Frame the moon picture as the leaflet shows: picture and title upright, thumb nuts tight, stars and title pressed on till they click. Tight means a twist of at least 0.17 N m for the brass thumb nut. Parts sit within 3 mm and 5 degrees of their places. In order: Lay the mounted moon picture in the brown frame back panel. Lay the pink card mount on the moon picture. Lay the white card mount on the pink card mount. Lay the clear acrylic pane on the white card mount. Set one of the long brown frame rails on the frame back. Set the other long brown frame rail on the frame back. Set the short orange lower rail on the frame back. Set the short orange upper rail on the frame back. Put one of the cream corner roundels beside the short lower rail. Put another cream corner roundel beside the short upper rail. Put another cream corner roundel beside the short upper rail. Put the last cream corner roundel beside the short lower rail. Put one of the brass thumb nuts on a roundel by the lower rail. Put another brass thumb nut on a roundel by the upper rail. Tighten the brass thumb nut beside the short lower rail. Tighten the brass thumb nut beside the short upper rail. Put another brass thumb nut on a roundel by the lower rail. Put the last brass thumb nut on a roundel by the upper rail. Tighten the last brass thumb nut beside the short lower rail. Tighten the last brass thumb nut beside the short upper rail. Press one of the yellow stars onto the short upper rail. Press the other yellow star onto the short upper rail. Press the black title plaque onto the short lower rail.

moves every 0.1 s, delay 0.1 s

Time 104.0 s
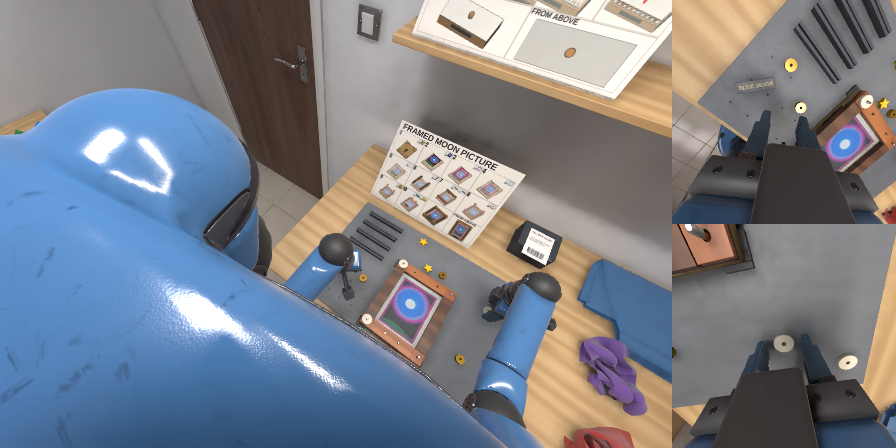C559 R621710297500600500560500580047e571646234 L510688324515597520599486497038e447647256

R500505500
hold
hold
R500500500500500500460
R500500500500500500460
R500500500500500500460
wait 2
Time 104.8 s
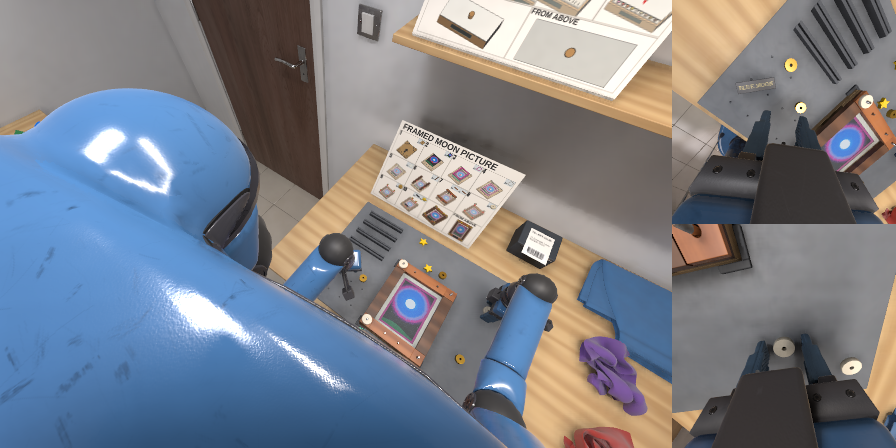C559 R621712297500600500560500580047e572646234 L510688324515597520599486497038e447647256

R500499500500500500464
hold
hold
R500495500
R499487500
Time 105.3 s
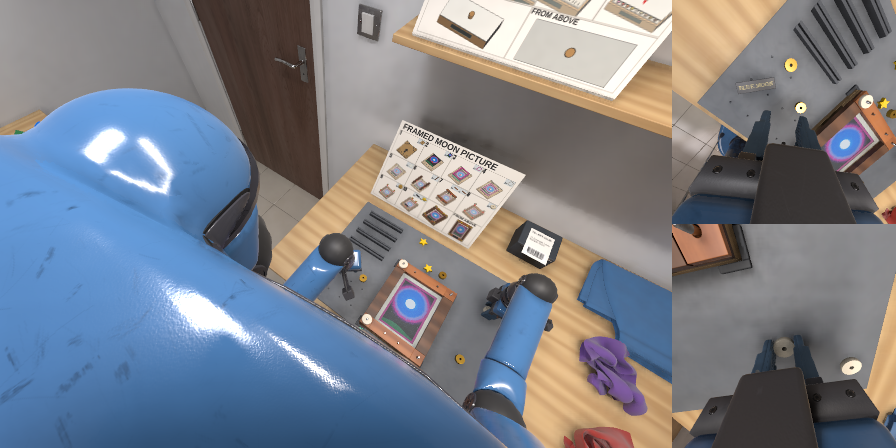C559 R621712297500600500560500580028e572646234 L510688324515597520599486497038e447647256

R490479503
R477473508
R464474513
R456480516
R453485517
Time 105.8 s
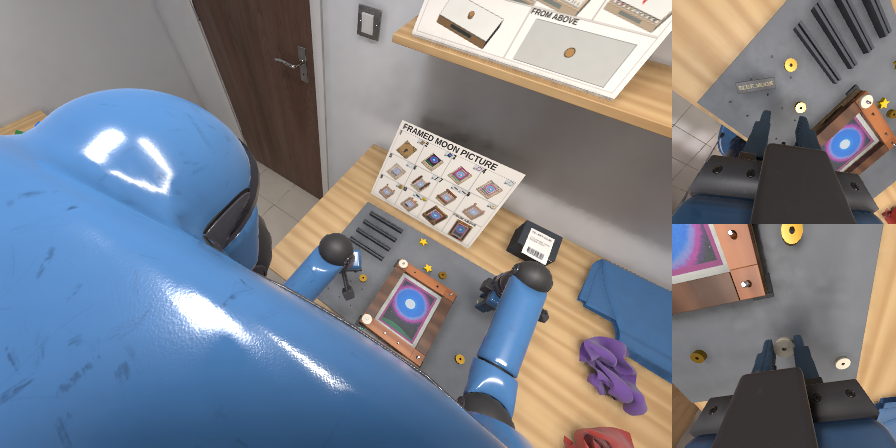C559 R609700301501600500560499580028e567647234 L510688324515597520599486497038e447647256

R454488516
R464494512
R479504507
R491508503
R497505501
